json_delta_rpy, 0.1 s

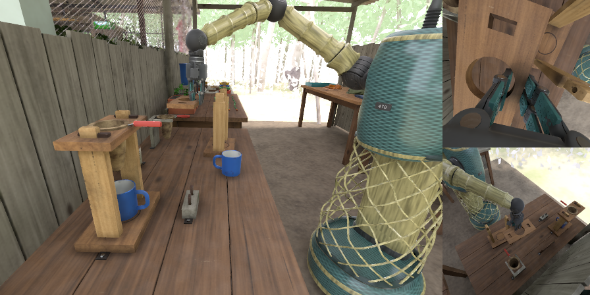R 853 -394 1030, 1 0 -100, -86 51 -1, 24. Base. Camera 1170 537 1187, -40 -84 -36, -91 42 2

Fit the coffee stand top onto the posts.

{"arm": {"position": {"x": -14.5, "y": -5.1, "z": 17.6}, "rotation": {"roll": 0.1, "pitch": -0.2, "yaw": -0.2}, "grip": 0.12}}
